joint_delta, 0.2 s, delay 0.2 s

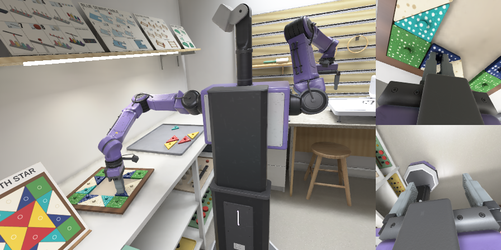R joints 162 -13 -27 98 45 -86 -5, 474 -346 323, 0 0 -100, 0 -100 0, 94. L joints 141 86 -122 106 116 -85 -50, -259 496 34, 0 0 -100, 88 48 0, 12. Torso joints 709. Base. Camera -834 -142 564, 86 41 -32, 40 -91 -11

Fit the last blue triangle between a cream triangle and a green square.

L500504501503505501493488 B500500500
